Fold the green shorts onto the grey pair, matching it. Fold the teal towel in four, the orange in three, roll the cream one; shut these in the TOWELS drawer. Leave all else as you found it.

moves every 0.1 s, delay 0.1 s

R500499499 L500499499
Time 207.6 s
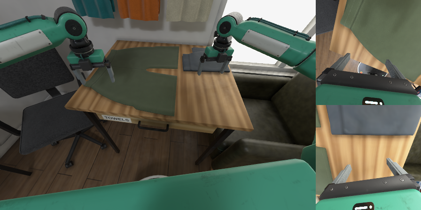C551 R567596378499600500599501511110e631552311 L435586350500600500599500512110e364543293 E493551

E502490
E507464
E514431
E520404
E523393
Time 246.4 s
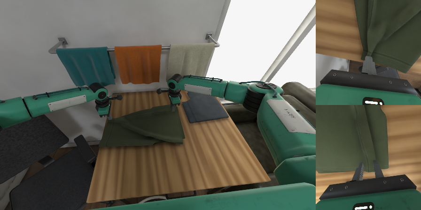C546 R525653387500600501482499598030e595576329 L425650365500600500515500401000e368569297 E494546

L504487502
L502492500
L501497499
hold
hold
R501501498500501500500
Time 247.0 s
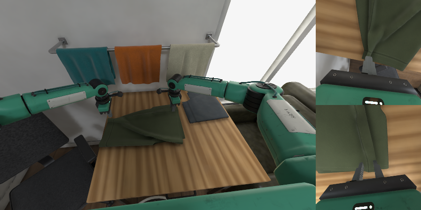C546 R525653387500600501482499598030e595576329 L426646366500600500515500401000e368568297 E494546

R501503498500502500500
R502505498500503499500
R502506497500503499500
R502506497500503500500
R502506497500503500500
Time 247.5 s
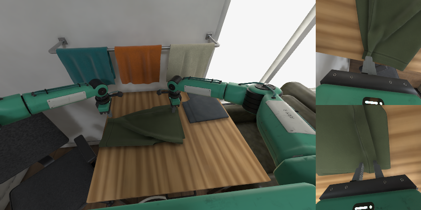C546 R526656386500600500487500599030e595577329 L426646366500600500515500401000e368568297 E494546

R502505497500503500500
R501504498499502500500
R501501499
R500500499500501500500
R501499499
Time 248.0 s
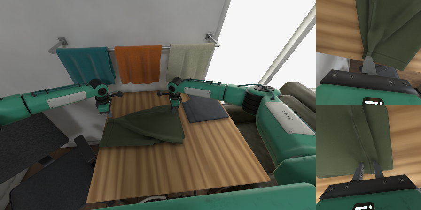C546 R526658385501600499490501600030e595578328 L426646366500600500515500401000e368568297 E494546

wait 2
R500499499
R500500499
R500501499
R500501499
R500501499
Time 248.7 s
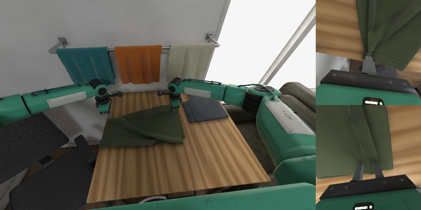C546 R526659385501600500491501600030e595579328 L426646366500600500515500401000e368568297 E494546

R501501499
R501501499
R501501499
hold
hold
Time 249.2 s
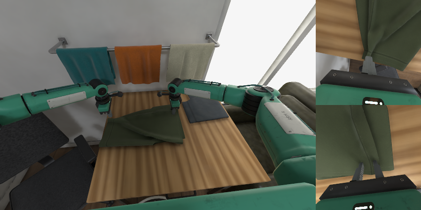C546 R526660385501600500491500600030e595579328 L426646366500600500515500401000e368568297 E494546

hold
R500499499500500500495
R500500499
R500501499
hold
R501501499500500500495
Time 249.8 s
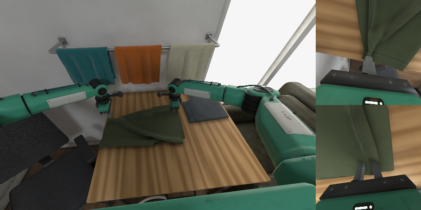C546 R526660385501600500491501600025e595579328 L426646366500600500515500401000e368568297 E494546

hold
hold
hold
R500501499500500500495
hold
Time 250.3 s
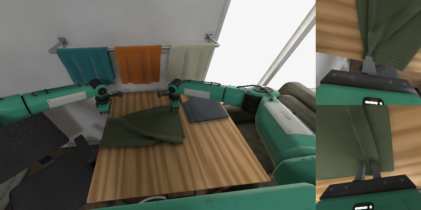C546 R526660385501600499491501600016e595580328 L426646366500600500515500401000e368568297 E494546

hold
hold
R501500499500500500495
hold
R500501499500500500497
hold
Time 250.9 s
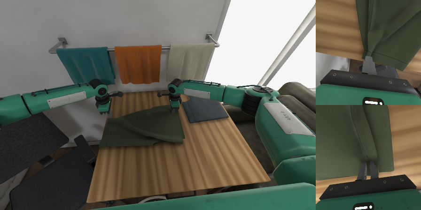C546 R526660386501600499491501600007e594580329 L426646366500600500515500401000e368568297 E494546

R501500498500500500497
hold
hold
R500501499
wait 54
R501496499
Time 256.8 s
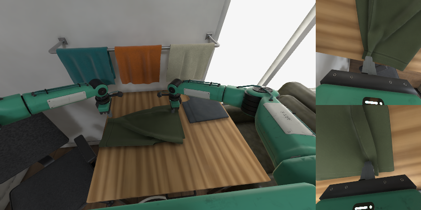C546 R526660385501600499491501600000e594580329 L426646366500600500515500401000e368568297 E494546

R501493499501500501500
R501492499
R500491498500499501517
R500493498
R500496499500500500500
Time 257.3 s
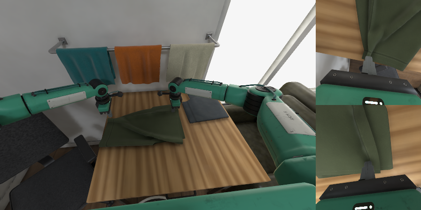C546 R526657385499600500490500599017e596578328 L426646366500600500515500401000e368568297 E494546

hold
R500498499500500500516
hold
hold
hold
R500499499501500500517
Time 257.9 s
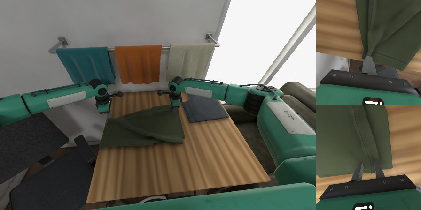C546 R526657385500600500490500600033e596578328 L426646366500600500515500401000e368568297 E494546

hold
R501498499500500500500
hold
R500499499
R500501499
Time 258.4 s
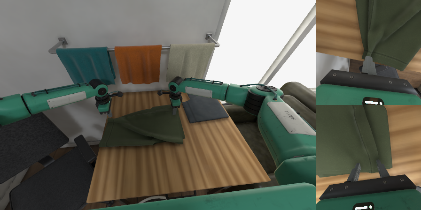C546 R527656385500600500490500600050e596578328 L426646366500600500515500401000e368568297 E494546

R500503499
R500505499
R500505499
R500504499
R501503499
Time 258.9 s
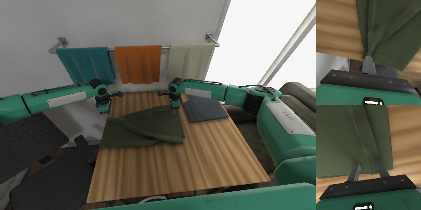C546 R526659385500600500490500600050e596579328 L426646366500600500515500401000e368568297 E494546

R501502498
hold
hold
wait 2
R500500499
R500501499
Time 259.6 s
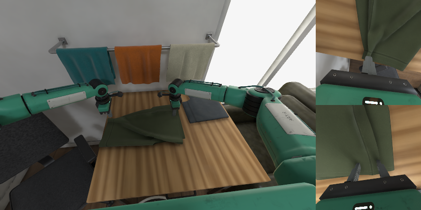C546 R527660385500600500490500600050e596580328 L426646366500600500515500401000e368568297 E494546

R500502499
R500502499
R500502499
hold
hold
R501502499
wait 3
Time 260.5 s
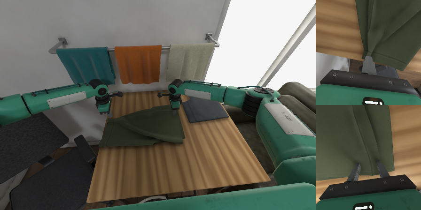C546 R526660385500600500490500600050e595580328 L426646366500600500515500401000e368568298 E494546

hold
R500502499500500500495
hold
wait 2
R501502499500500500494
hold
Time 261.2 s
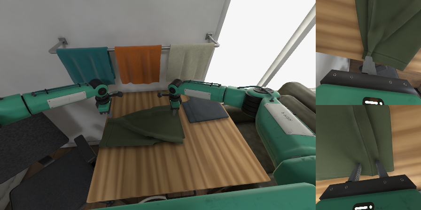C546 R526660385500600500490500600040e595580328 L426646366500600500515500401000e368568298 E494546

hold
hold
R501502499500500500494
hold
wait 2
R501502499501500500495
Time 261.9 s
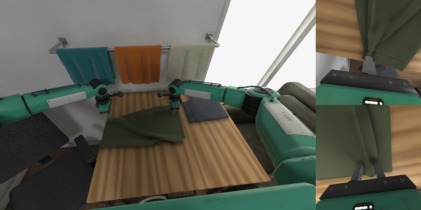C546 R526660385500600500490500599035e595580328 L426646366500600500515500401000e368568298 E494546

hold
hold
hold
R501502499500501500494
hold
R501502499500500500500
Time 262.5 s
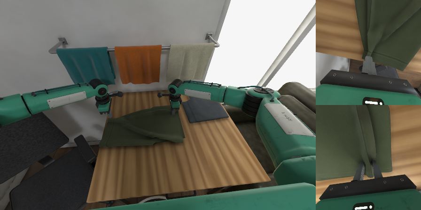C546 R526660385500600500491500600026e595580328 L426646366500600500515500401000e368568298 E494546

hold
R501502499500500500494
hold
hold
hold
R501503499500500500494
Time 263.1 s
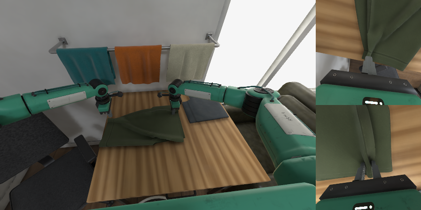C546 R526660385500600500490500600020e595580328 L426646366500600500515500401000e368568298 E494546

R501502499
hold
hold
R501502499500500500495
hold
hold
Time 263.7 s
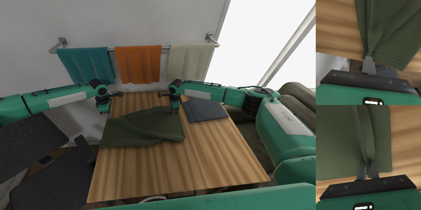C546 R526660385499600500490500600013e595580328 L426646366500600500515500401000e368568298 E494546

hold
R501502499500500500493
hold
R501502499500500500496
hold
R501502499500500500494
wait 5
R501498500
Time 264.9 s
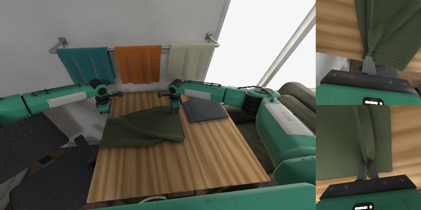C546 R526660385499600500490500599011e595581328 L426646366500600500515500401000e368568298 E494546

R501497500
R501494501
R501491501
R500491502
R500493502
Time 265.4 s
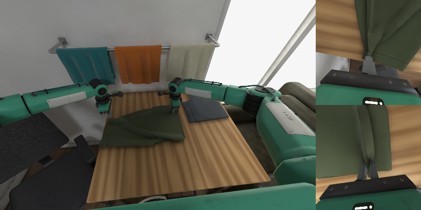C546 R526658386499600500490500600011e596579328 L426646366500600500515500401000e368568297 E494546

R500495503499500500500
R500498504498500499500
R500499506497500499500
R500499507497500500500
R500499508497501500500
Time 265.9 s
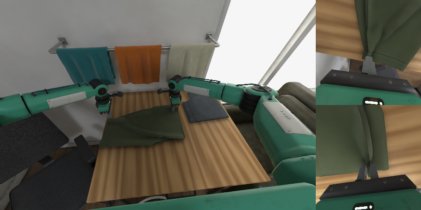C546 R526657389500600496490504599011e592579329 L426646366500600500515500401000e368568297 E494546

R500500508497501499500
R500500509497500499500
R500500509496500499500
R500499509496500500500
R500499509496500500500
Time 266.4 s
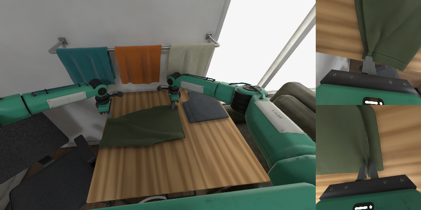C546 R526657394501599489491511599011e586580331 L426646366500600500515500401000e368568297 E494546

R500499508497500499500
R500500507497500499500
R500499507497500499500
R500499506497500500500
R500499504497500500500
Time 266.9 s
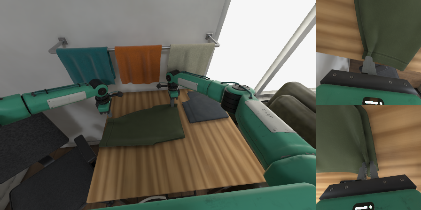C546 R526657399502598483491517598011e577581333 L426646366500600500515500401000e368568297 E494546

R501499503497500499500
hold
R500499499500500500500
hold
hold
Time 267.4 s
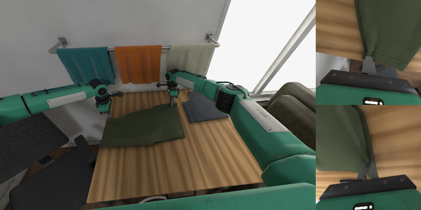C546 R526657400502598480491521597011e572581333 L427646366500600500515500401000e368568297 E494546

R501499499
hold
hold
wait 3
R501498500502500500510 L502497498500499500500
R501498501503500501512 L504496497500498500510
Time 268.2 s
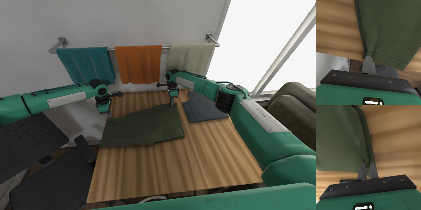C546 R526657400502598480491520597011e572581333 L427646366500600500515500401000e368568297 E494546

R501498502504500501500 L505495497500498500507
R501498502505500501511 L505494496500498500500
R500498502505500501500 L506493496500497500500
R500498503505500501500 L507492495500497500504
R500497505505500501500 L508493495500497500500
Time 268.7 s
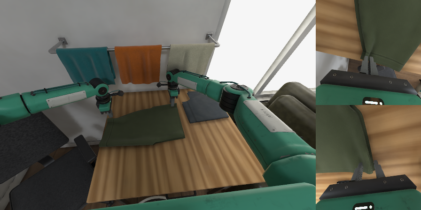C546 R526657402501599488491512599034e576580333 L429644364500600500519500402004e368567297 E494546

R500497506505500500500 L508493495500497500505
R500497507505500500500e497495501 L508493494500497500500
R500496508505500501503 L508493494500497500500
R500495507505500501500 L508494495500497500500
R499495504504501501500 L509495495500497500507
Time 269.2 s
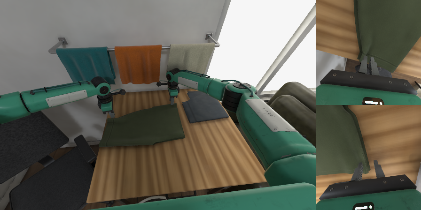C546 R526655406500600497491503600037e577578333 L433641362500600500525500403008e369566298 E494546

R500492502503502500500 L510497494500495500500
R500488499501503500500 L511499493500492500506
R499485497500504500500 L513501492500491500500
R498484497500505500503 L514501491500491500505
R499485497500505500500 L514500491500490500500
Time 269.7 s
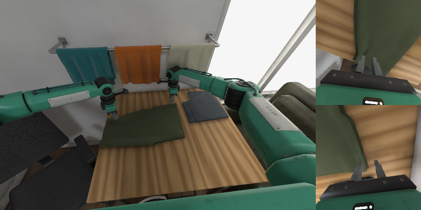C546 R525651407500600500495500600037e579576333 L438640359500600500535500406021e370566299 E494546

R499488496500505500504 L514501491500490500505
R496493494500508500500 L516501490500490500500e507501506
R494497493500511500504 L517501490500489500506e507500506
R492499493500513500500 L517501490500489500500
R490499492500514500505 L516502489500489500505
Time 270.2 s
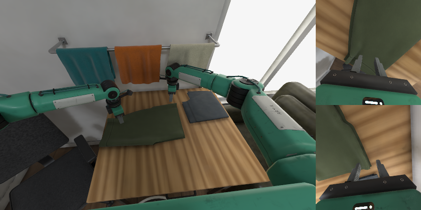C546 R523646405500600500509500600048e580574333 L446641355500600500552500415037e373567301 E494546

R488500491500514500500 L517502489500488500500
R488499491500514500504 L518501489500488500505
R487499491500515500500 L518501489500489500500
R487500490500515500504 L518501490500489499506
R486500489500515500500e491500502 L518502489500488499500
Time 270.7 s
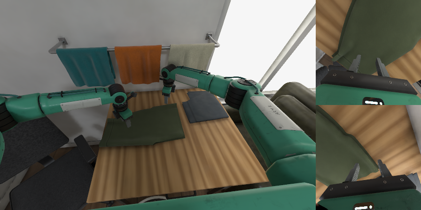C546 R516647401500600500538500593061e578575334 L456643349500600500571500429053e377570305 E494546

R485499489501516500505 L518502489500488500505
R484499490501516500500 L518502489500488500500
R484500489500516500504 L518502489500488500505e513504508
R484499489500516500500 L517502489500488500500e511502507
R484499489500516500504 L518501489500489500505
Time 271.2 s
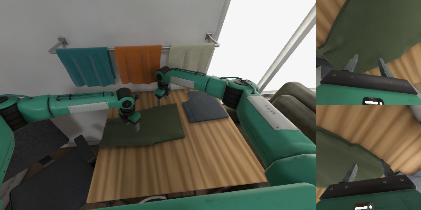C546 R507647396500600500563500578070e575575334 L465644344500600500585500447063e383572308 E494546

R484500489500516500500 L518501489500489500500
R484500489500516500504 L517502490500488500506
R484499489500516500500 L516502490500488500500
R485499490500516500505 L515502490500489500505
R485499490500516501500e490500501 L515501490500490500500
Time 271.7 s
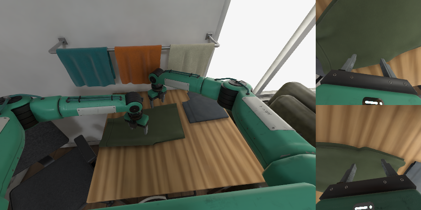C546 R498647390500600500583500555083e571577334 L474645339500600500594500467079e389575311 E494546

R485499490500515501504 L515501491500490500505
R486499491501514500500 L514501492500490500500
R487500490500514500504 L513501492500490500506
R488500491500514500500 L512501492500490500500
R489499492500514500505 L512501493500490500505
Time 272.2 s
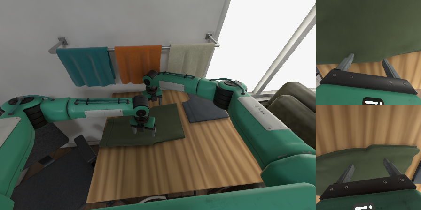C546 R491647386500600500595500530091e567577335 L482646334500600500599500485090e394578313 E494546

R490499493500513500500 L510501494500491499500
R491499493500512500504 L509501494500491499505
R492499494500511500500 L508500494501492500500e507501503
R494499495500510500500 L507500496501493500500
R497499497500506500500 L504500498500496500500
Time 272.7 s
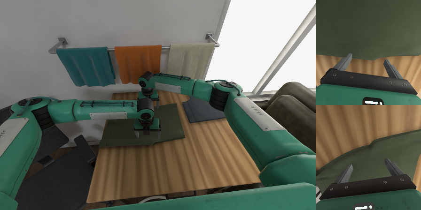C546 R486647383500600500600500508100e564578335 L487647332500600500600500502100e397579314 E494546

hold
L500499499
hold
R501500499
R500502500 L501502499
R500505501 L500505499
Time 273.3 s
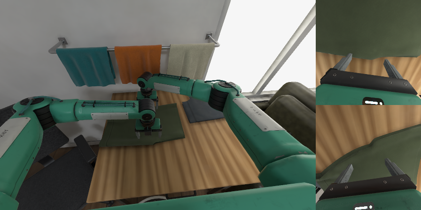C546 R485648383500600500600500504100e563578335 L487647331500600500600500504100e398579314 E494546

R500509502 L500509499
R500511503501500500500 L500511500
R499512503e492504499 L500512499
R499513504 L500512499
R500512504 L500512500
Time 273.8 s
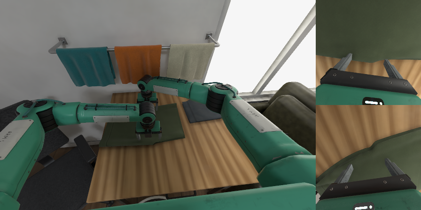C546 R485654385500600500600500504100e560581334 L487654332500600500600500504100e398583314 E494546

R500512503 L500512500
R500510502 L500510500
R500507501 L500507499
R500503500
hold
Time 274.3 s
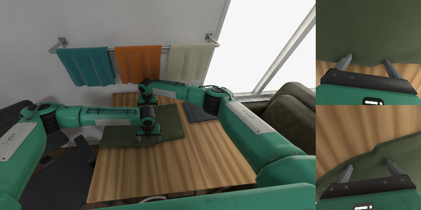C546 R485659386500600500600500504100e558584333 L487659332500600500600500504100e399586313 E494546

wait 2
L500500499
R500501499 L500502499
R500503499 L500503499
R501504499 L501504499
R501504499 L501504499
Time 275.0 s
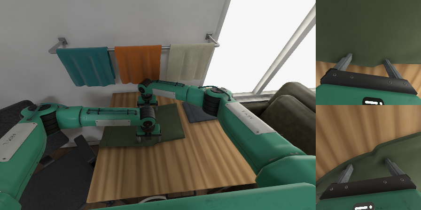C546 R485660386500600500600500504100e558584333 L487660332500600500600500504100e399586313 E494546

L500504500
hold
R500504499
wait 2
L500504499
R501504499
L500503499
